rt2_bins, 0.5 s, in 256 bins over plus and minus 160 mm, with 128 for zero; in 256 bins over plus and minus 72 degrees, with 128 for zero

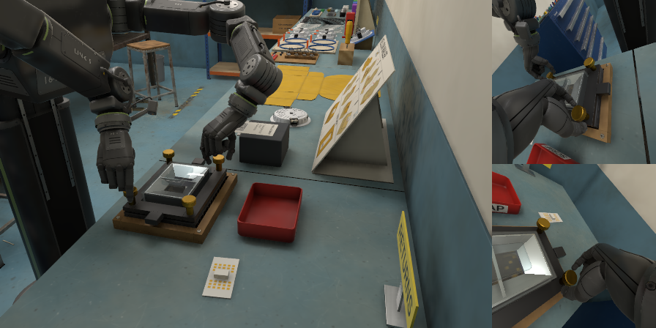R 423 -155 77, 0 1 -100, 69 -72 -1, 20, tips 12 17 104, 13 63 105, 5 36 62, -8 34 56, -18 33 50. L 500 42 78, 0 -1 -100, 57 82 0, 21, tips 12 -16 104, 12 -63 105, 5 -37 62, -9 -34 55, -18 -33 50. Base. Camera 929 -600 473, -43 77 -47, 87 49 -1

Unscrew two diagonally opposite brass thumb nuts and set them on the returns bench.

0 128 128 128 128 128 131 208 129 131 128 129 125 128 128 128 128 128 128 128 128 128 128 128 128 128 128 128 131 209 128 124 128 128 132 128 128 128 128 128 128 128 128 128 128 128 128 128
